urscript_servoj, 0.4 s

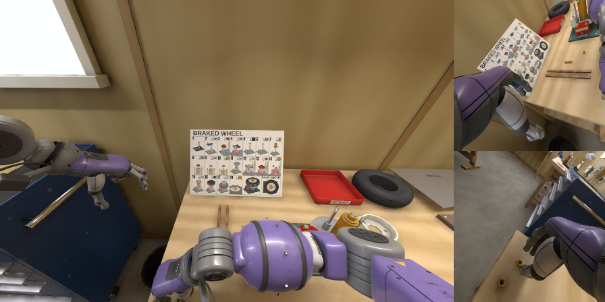R joints 74 18 -88 116 49 -59 6, 279 130 863, 0 0 -100, 0 100 0, 26, tips 15 26 124, 24 67 125, 6 67 125, -10 41 66. L joints 64 81 -32 121 95 -66 -10, 422 270 1067, 0 0 -100, -70 71 0, 75, tips 15 -2 125, 24 -92 126, 7 -92 126, -10 -40 66. Torso joints 465. Base. Head 1 33. Camera 160 2 1373, 84 2 -54, 2 -100 0
servoj([1.2874, 0.3199, -1.5328, 2.0221, 0.8621, -1.0378, 0.0972]) # right
rq_move(186) # right
set_thumb([0.015, 0.026, 0.124]) # right
set_index([0.024, 0.067, 0.125]) # right
set_middle([0.006, 0.067, 0.125]) # right
set_ring([-0.010, 0.041, 0.066]) # right
servoj([1.1085, 1.4126, -0.5511, 2.1100, 1.6654, -1.1470, -0.1691]) # left
rq_move(57) # left
set_thumb([0.015, -0.002, 0.125]) # left
set_index([0.024, -0.092, 0.126]) # left
set_middle([0.007, -0.092, 0.126]) # left
set_ring([-0.010, -0.040, 0.066]) # left
set_torso([0.465])
set_base([0.000, 0.000, 0.0000])
set_head([0.0200, 0.5729])

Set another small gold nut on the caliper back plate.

servoj([1.2514, 0.3217, -1.5713, 1.9506, 0.8428, -0.9650, 0.0417]) # right
rq_move(187) # right
servoj([1.1083, 1.4116, -0.5515, 2.1085, 1.6653, -1.1471, -0.1704]) # left
rq_move(58) # left
set_middle([0.006, -0.092, 0.126]) # left
set_ring([-0.010, -0.040, 0.065]) # left
set_base([0.000, 0.000, -0.0003])
set_head([0.0220, 0.5703])
